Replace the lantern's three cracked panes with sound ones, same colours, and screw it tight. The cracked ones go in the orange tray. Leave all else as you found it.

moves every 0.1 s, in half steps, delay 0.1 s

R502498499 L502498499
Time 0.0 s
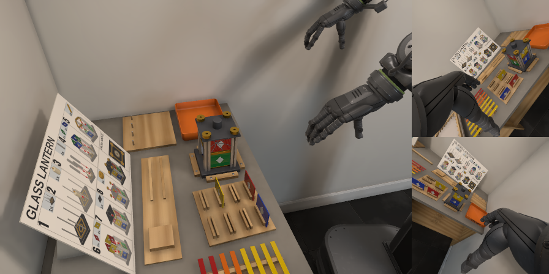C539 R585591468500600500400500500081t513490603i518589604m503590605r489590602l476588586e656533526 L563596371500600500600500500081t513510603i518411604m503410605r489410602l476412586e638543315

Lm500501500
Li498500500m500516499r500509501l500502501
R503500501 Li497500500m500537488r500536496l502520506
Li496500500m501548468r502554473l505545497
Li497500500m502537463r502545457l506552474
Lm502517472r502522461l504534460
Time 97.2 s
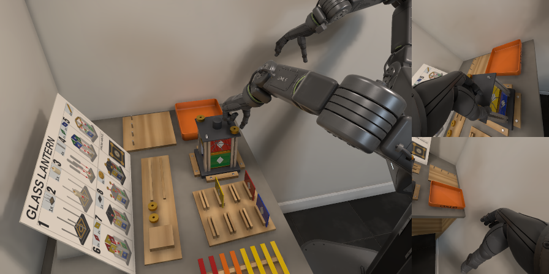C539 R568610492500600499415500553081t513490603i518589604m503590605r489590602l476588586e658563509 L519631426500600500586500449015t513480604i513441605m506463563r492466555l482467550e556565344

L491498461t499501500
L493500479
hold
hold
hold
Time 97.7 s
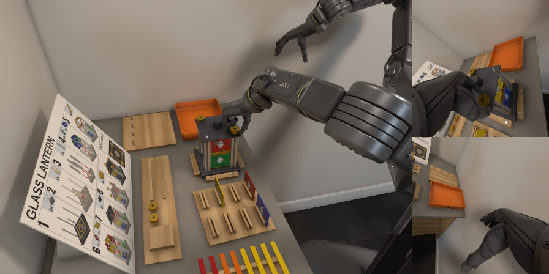C539 R568610492500600500415500553081t513490603i518589604m503590605r489590602l476588586e658563509 L518631421500600500586500448016t513480604i513441605m506463563r492466555l482467550e557564338

Lt500498500i500503500
Lt500496500i500505500
Lt500496500i500501500
Lt500496500
Lt500499500i501504499
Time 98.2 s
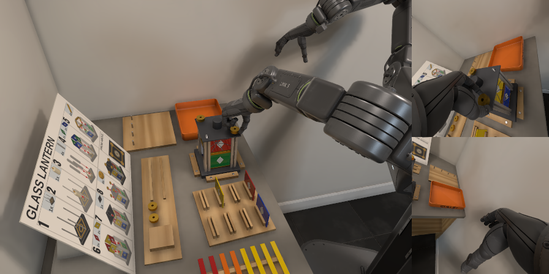C539 R568610492500600500415500553081t513490603i518589604m503590605r489590602l476588586e658563509 L518631421500600500586500448013t513477604i512441606m506463563r492466555l482467550e557564338

Lt500494499i501510498m500500498r500500499l500500499
Lt501489497i502515496m500500497r500500497l500500498
Lt501488497i502516496
Lt501487496m500500497l501500498
L503496497m500500497r500500498l501500498
L503492497r499500498
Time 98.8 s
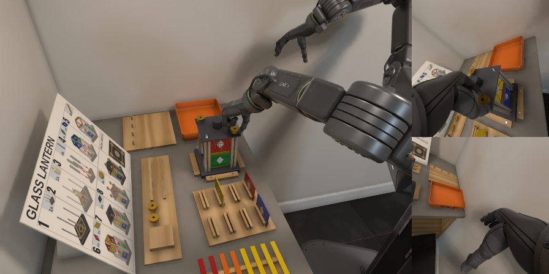C539 R568610492500600500415500553081t513490603i518589604m503590605r489590602l476588586e658563509 L518631421500600500586500448011t513476604i513444605m506463560r492466553l482467548e557564338

L501488497m500500497r499500498l500500498
L501488497
L501490497m500500497r500500498l500500498
hold
hold
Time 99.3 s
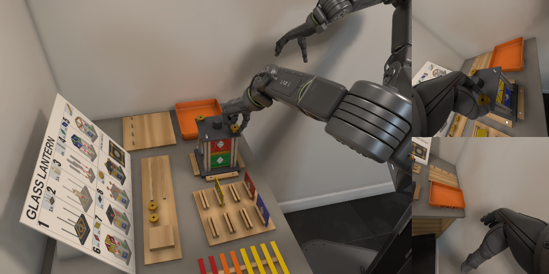C539 R568610492500600500415500553081t513490603i518589604m503590605r489590602l476588586e658563509 L518630421500600500586500449011t513476604i513444606m506463555r491466550l482467545e557564338

Lm500499498r500499498l500499499
hold
L501496497
L501482497
L501464497
L495442491
